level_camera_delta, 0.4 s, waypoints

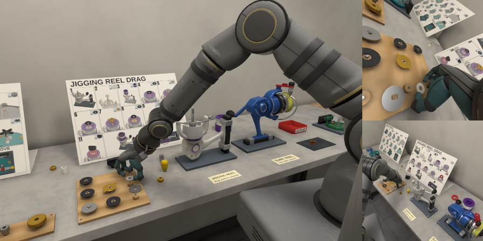R -154 383 583, 0 100 0, -90 0 44, 18, tips 14 18 90, 14 61 91, 5 36 62. Base. Camera 390, 0 33 95, 100 1 0

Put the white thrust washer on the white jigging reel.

R500503501t500500500i500500500m500500500 B500500500
